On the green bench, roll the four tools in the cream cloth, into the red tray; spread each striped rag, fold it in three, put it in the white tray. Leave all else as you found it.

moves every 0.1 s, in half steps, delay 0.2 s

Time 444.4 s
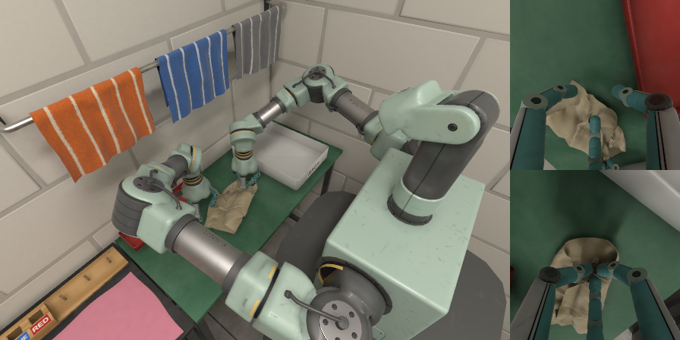C545 R488691419500600500578500438003t500490643i507504642m492504642e548603442 L451687390500600501412500548056t500536647i531482647m469482647e449597325

Rt500519488i476487480m524487480
Rt500521486i473486477m527486476
Rt500521486
R502496496m528485476
Rt500521485i474487477
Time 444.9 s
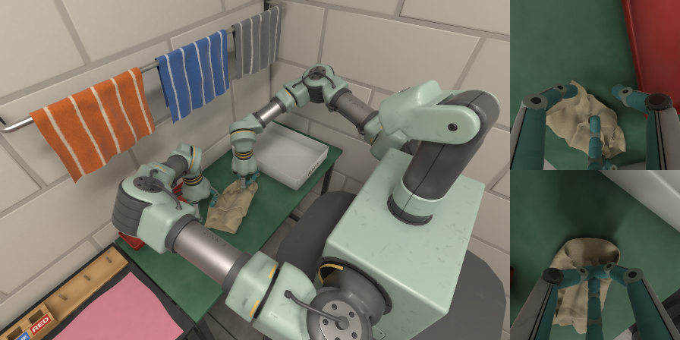C545 R488691419500600500578500438000t500492642i506501641m493503641e548603442 L451687390500600501412500548056t500536647i531482647m469482647e449597325

Rt500522485
hold
Ri476486479
Rm531489475
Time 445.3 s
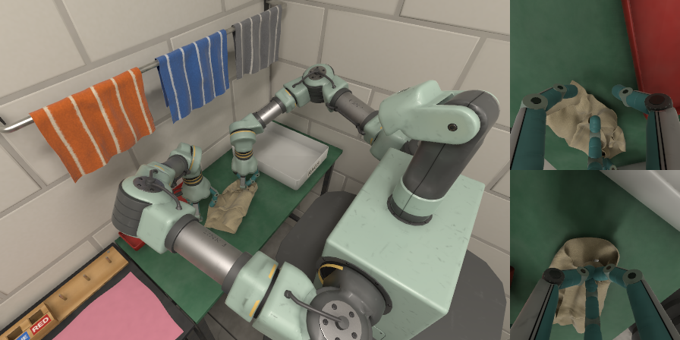C545 R488691419500600500578500438000t500494642i503503639m491498642e548603442 L451687390500600501412500548056t500536647i531482647m469482647e449597325

hold
Rt500521485
hold
hold
R503494497i477484479
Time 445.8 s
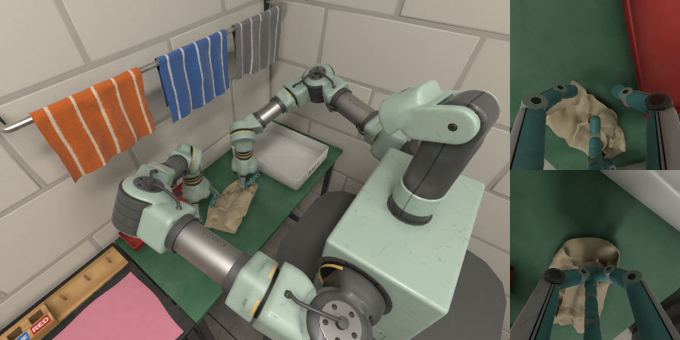C545 R488691419500600500578500438000t500494642i501504639m490498642e548603442 L451687390500600501412500548056t500536647i531482647m469482647e449597325

R506488496
R508482497
R509478495m532490474
R510478496
